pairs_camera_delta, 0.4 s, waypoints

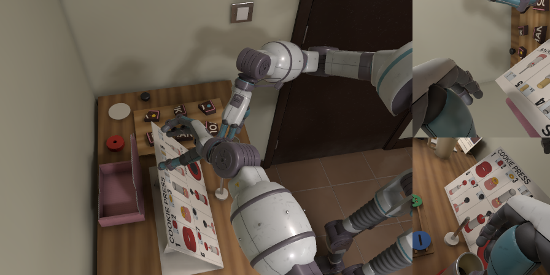R 90 -7 1230, -5 65 76, -55 62 -56, 43, tips 21 26 153, 30 89 155, 6 90 154. L -105 27 987, -86 25 44, -7 79 -60, 92, tips 21 -2 154, 30 -114 155, 5 -114 154. Base. Camera 2022, 0 -60 -80

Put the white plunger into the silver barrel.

R: position x=-18 y=+55 z=-66 rotation rx=+2.3 ry=+1.6 rz=-0.9 grip=-8 thumb thumb_x=+0 thumb_y=+5 thumb_z=+0 index index_x=+0 index_y=-4 index_z=+0 middle middle_x=+0 middle_y=-2 middle_z=+0 | L: position x=+0 y=+0 z=+0 grip=+1 thumb thumb_x=+0 thumb_y=+1 thumb_z=+0 index index_x=+0 index_y=+0 index_z=+0 middle middle_x=+0 middle_y=+0 middle_z=+0 | base forward=+0 left=+0 turn_left=+0.0
